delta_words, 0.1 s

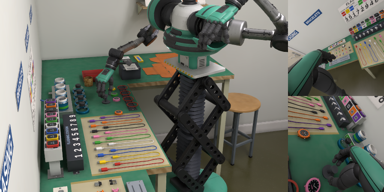R -195 788 1853, 0 100 0, -60 0 -80, 36, tips 15 21 125, 24 73 126, 6 72 126, -10 40 66, -21 40 59. L 248 355 1303, 0 100 0, 88 0 47, 96, tips 15 12 123, 21 -106 124, 4 -106 125, -13 -107 122, -28 -104 102. Base. Camera 1634, 0 39 92, 100 0 0

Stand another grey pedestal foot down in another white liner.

R right 0 close 8t500506500i500493500m500494500r500500500l500500500 L right 0 B500500500
